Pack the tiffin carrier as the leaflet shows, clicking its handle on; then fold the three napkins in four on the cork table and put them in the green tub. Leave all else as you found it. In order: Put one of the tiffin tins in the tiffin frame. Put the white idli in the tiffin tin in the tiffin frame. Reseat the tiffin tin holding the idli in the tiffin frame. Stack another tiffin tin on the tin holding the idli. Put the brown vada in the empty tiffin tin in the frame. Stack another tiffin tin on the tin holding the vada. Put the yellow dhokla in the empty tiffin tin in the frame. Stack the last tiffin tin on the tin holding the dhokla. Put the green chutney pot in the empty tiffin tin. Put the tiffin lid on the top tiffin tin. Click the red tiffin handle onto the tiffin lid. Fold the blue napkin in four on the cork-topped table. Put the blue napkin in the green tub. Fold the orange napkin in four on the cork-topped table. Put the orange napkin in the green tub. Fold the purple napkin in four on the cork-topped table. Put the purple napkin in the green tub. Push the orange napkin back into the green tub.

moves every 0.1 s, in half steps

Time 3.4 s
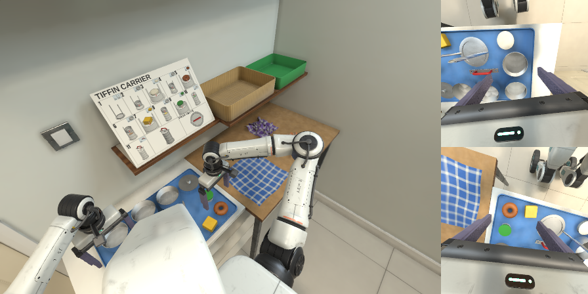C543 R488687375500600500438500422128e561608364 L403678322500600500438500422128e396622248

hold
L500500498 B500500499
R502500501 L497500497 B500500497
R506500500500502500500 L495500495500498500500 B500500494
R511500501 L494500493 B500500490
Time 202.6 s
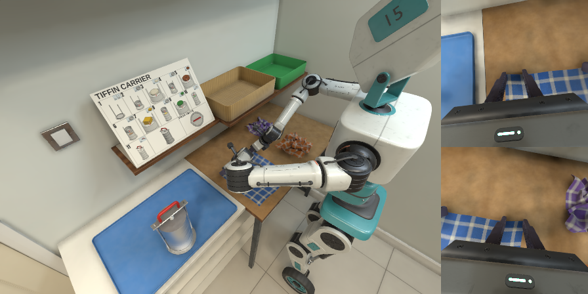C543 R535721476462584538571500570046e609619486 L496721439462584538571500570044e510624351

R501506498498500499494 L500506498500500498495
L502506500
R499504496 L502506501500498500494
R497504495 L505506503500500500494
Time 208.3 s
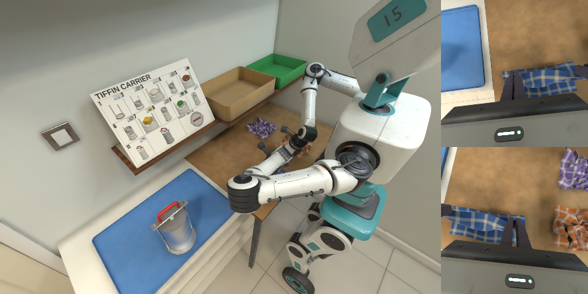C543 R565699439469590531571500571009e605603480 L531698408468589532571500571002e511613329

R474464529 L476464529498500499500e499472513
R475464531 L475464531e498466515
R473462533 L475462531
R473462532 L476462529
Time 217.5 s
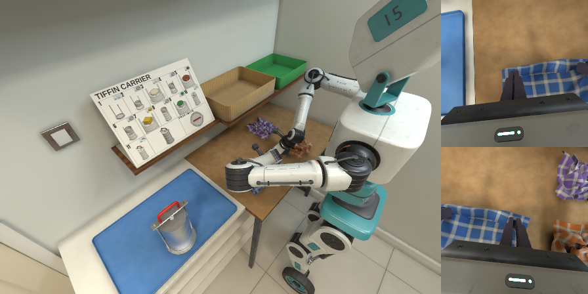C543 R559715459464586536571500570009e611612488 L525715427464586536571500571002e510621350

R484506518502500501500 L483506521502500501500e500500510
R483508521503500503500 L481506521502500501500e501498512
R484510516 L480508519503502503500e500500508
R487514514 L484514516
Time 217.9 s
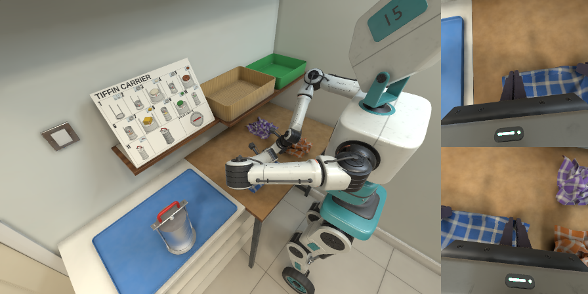C543 R555717463463585537571500570009e611614489 L521717432463585538571500570002e510621352

R490518511 L488518511
R492518508 L492518508
R497514503 L495514505
R499508502 L499510502
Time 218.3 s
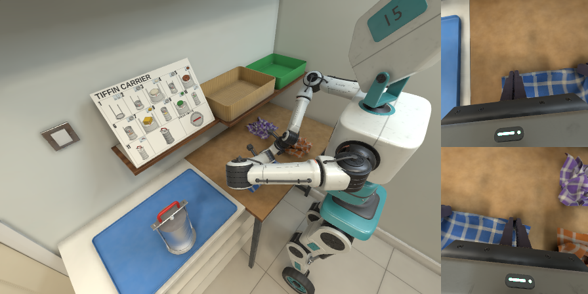C543 R554721465463585538571500570009e611616489 L520721433463585538571500570002e510624354

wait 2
R500500500
hold
R500500500500500500505 L500500500500498500512
L498500500
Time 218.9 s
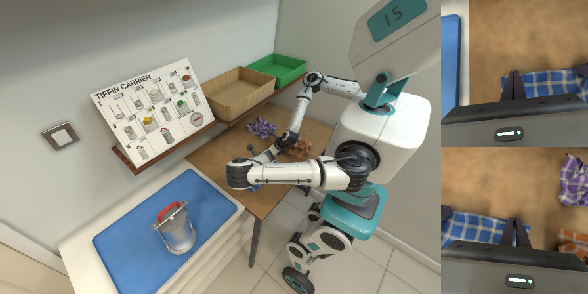C543 R554721465463585538571500570009e611617489 L520721433462585538571500571002e510624354

R500500502500500500511e497496497 L498500499500500500519
R503500503e500496500 L497500497
R505500505500500500511e503496503 L495502495500500500508
R506500507 L495502495
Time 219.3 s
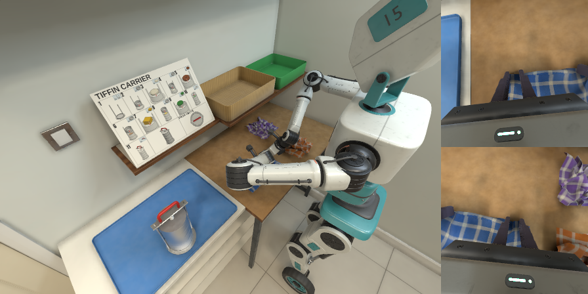C543 R554721466463585538571500570026e611616489 L519721433462585538571500571027e510624353

R503500505500500500507 L495500495500500500507
R505500503 L495500495
R505500503500500500506 L495500495500500500506
R503500505 L495500495
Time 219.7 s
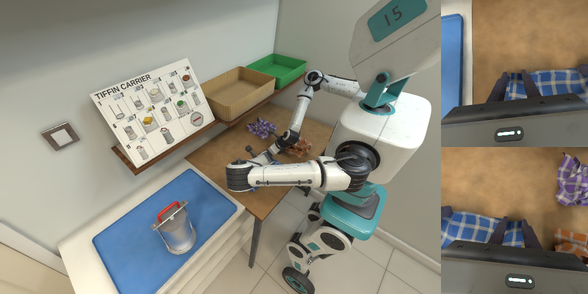C543 R555721467463585538571500570039e612616490 L518721432462585538571500571040e510624352

R505500505500500500507 L497500495500500500506
R505500505 L497500495
R505500505 L497500497
L495500497
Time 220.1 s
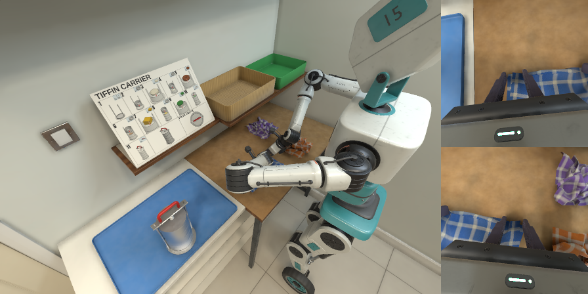C543 R556721468463585538571500570046e613615491 L517721431463585538571500571046e510624351

R502500501 L495500497
hold
R500500502
hold
hold
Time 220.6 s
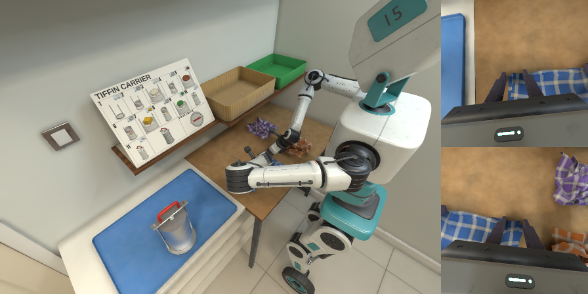C543 R557721468463585538571500570046e613615491 L516721430462585538571500571046e510623350

R503490497 L503490497
R506476492 L506478492
R507462488 L510464489e497474488
R509454485 L511456485
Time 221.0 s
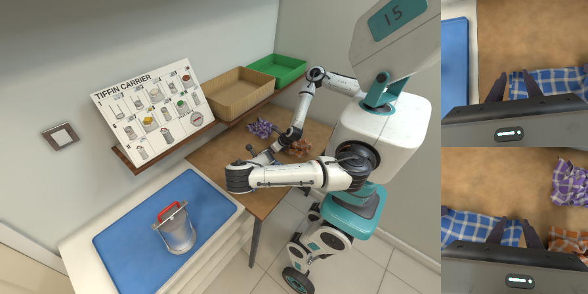C543 R558714466463585538571500571046e614612491 L518715429462584538571500571046e510620348

R502464477494500493500 L502454477498500499500
R494480468488500486500e494476491 L494456468495500497500
R486492462484500485500e488484486 L486458462495500495500
R484498459484500484503 L481462457494500493500
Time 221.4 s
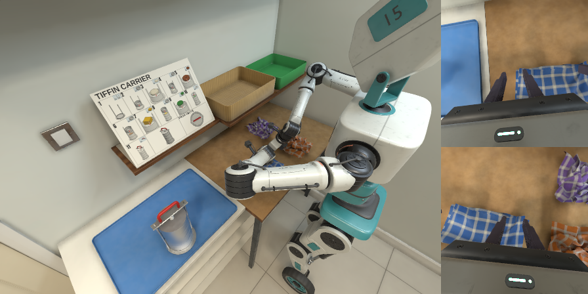C543 R556710459471591529571500570046e613607490 L516705421465587535571500571046e510613339

R483502457483500482500 L477464456492500492500e510482432
R483502457481500482500 L477466456492500492500
R482500459482500484500 L477466456494500493500
R482500459484500484500 L477464456494500493500
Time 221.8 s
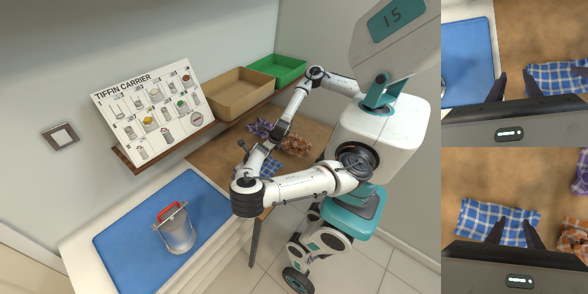C543 R552711449484597517571500570049e610609487 L511697411470590531571499570046e512610324

R484502459484500484500 L476466454492500494500
R484500459484500484500 L477466456492500494500
R484498461484500485500 L478468460493500496500
R485500467486500487503 L481472464493500496500
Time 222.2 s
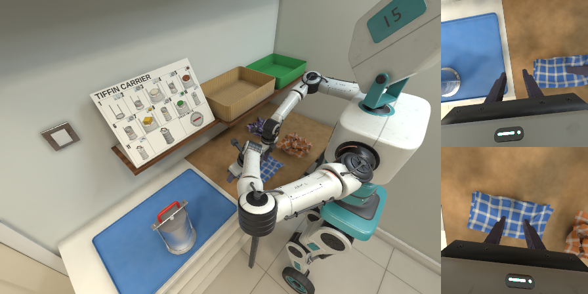C543 R549710440496600504571500570049e605614482 L506690402474593526571500570046e517608313

R490500476489500490500 L487478472
R494500485493500496500 L492486484497500497500
R497500495498500499500
hold
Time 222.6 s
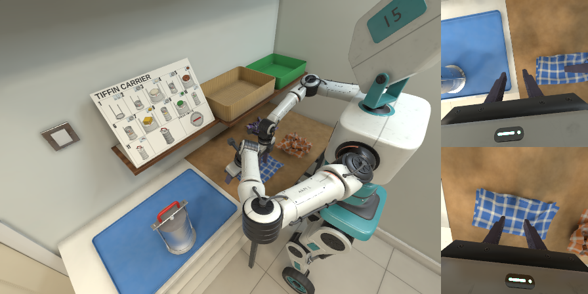C543 R548710437500600500571500570052e604617480 L505687399476594525571500570046e519608308

L500500500
hold
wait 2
R500506500
R500512502500502500500
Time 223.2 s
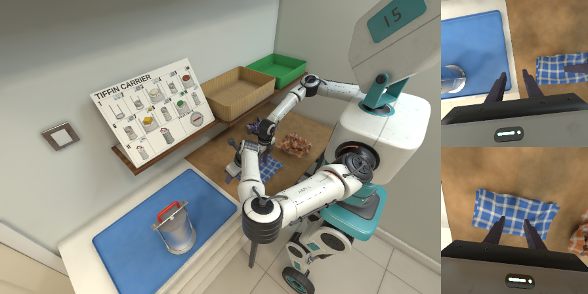C543 R547711437500600500571500570052e604617480 L505687399476594524571500570046e519608309

R502522501500504500500
R504528501500504500500
R504532501500504500500
R502532501500504500500
